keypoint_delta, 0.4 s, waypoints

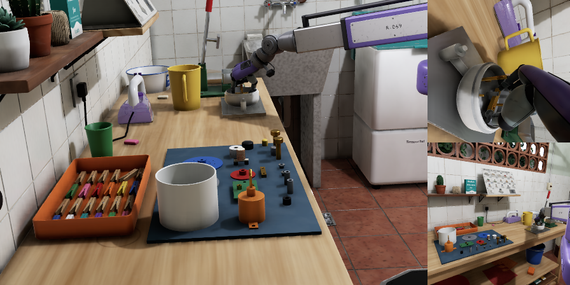R 77 456 1916, 1 87 50, -100 -2 4, 23, tips 16 18 122, 15 81 123, 7 33 70, -8 28 64, -17 31 56. Base. Camera 513, -2 32 95, 100 6 0

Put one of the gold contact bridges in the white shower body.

R500502500485499500515499499t500505499i500494500m500500500r500500499l500500501 B500500500
